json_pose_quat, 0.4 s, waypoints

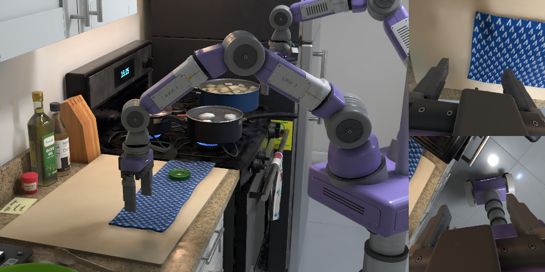R 421 84 273, 0 0 -100, 0 -100 0, 94. L 260 650 92, 0 0 -100, 65 -76 0, 90. Camera -984 1217 731, 81 -49 -33, -52 -85 0
{"right": {"position": [0.421, 0.084, 0.273], "rotation": [0.000, -1.000, 0.000, 0.000], "gripper": 0.094}, "left": {"position": [0.260, 0.650, 0.092], "rotation": [0.001, 0.939, 0.344, -0.001], "gripper": 0.090}}

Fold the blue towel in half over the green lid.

{"left": {"position": [0.261, 0.652, 0.064], "rotation": [0.001, 0.936, 0.353, -0.001], "gripper": 0.050}}
